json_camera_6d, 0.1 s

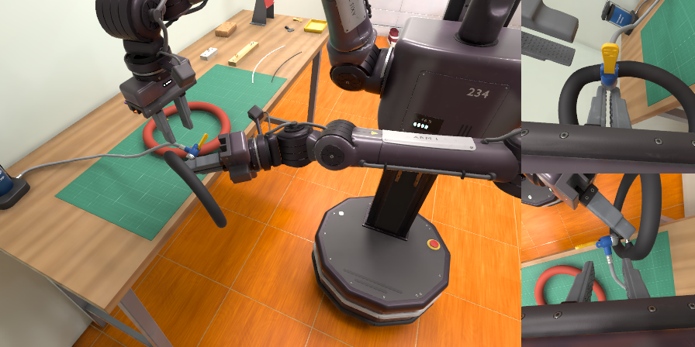R -153 -82 581, 11 65 75, -61 64 -47, 34. L -135 -10 601, -98 20 8, 16 42 89, 5. Camera 564, -3 -70 -71
{"right": {"position": [-0.153, -0.082, 0.581], "rotation": [0.788, 0.406, -0.463, -0.606, 0.645, -0.466], "gripper": 0.034}, "left": {"position": [-0.135, -0.010, 0.601], "rotation": [-0.151, -0.884, 0.442, 0.158, 0.420, 0.894], "gripper": 0.005}}

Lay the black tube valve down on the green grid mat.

{"right": {"position": [-0.152, -0.091, 0.594], "rotation": [0.695, 0.407, -0.592, -0.715, 0.472, -0.515], "gripper": 0.034}, "left": {"position": [-0.134, -0.009, 0.612], "rotation": [-0.134, -0.951, 0.278, 0.194, 0.250, 0.949], "gripper": 0.000}}
